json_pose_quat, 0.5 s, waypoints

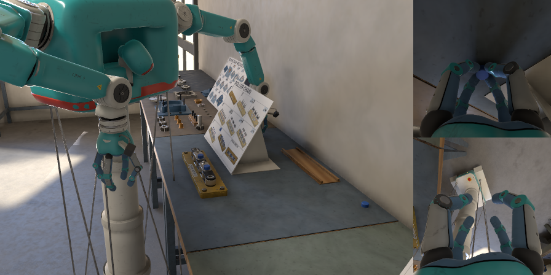R 293 -239 201, -1 -1 -100, -90 -43 1, 44, tips 0 -29 123, 29 0 123, 0 29 123, -29 0 123. L 126 721 14, -1 1 -100, 76 -64 -1, 15, tips 0 14 122, 14 0 122, 0 -14 122, -15 0 122. Base. Camera 943 -758 597, -57 75 -34, 80 60 -1
{"right": {"position": [0.293, -0.239, 0.201], "rotation": [0.004, 0.845, -0.535, -0.002], "gripper": 0.044, "thumb": [0.000, -0.029, 0.123], "index": [0.029, 0.000, 0.123], "middle": [0.000, 0.029, 0.123], "ring": [-0.029, 0.000, 0.123]}, "left": {"position": [0.126, 0.721, 0.014], "rotation": [0.005, -0.907, -0.422, 0.004], "gripper": 0.015, "thumb": [0.000, 0.014, 0.122], "index": [0.014, 0.000, 0.122], "middle": [0.000, -0.014, 0.122], "ring": [-0.015, 0.000, 0.122]}, "base": [0.000, 0.000, 0.000]}

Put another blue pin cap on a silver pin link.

{"right": {"position": [0.294, -0.238, 0.201], "index": [0.028, 0.000, 0.123]}, "left": {"position": [0.154, 0.701, 0.117], "rotation": [0.005, -0.907, -0.422, 0.002], "gripper": 0.001, "thumb": [0.000, -0.006, 0.110], "index": [-0.014, 0.000, 0.102], "middle": [0.000, 0.014, 0.102], "ring": [0.013, 0.000, 0.102]}, "base": [-0.001, 0.000, 0.000]}
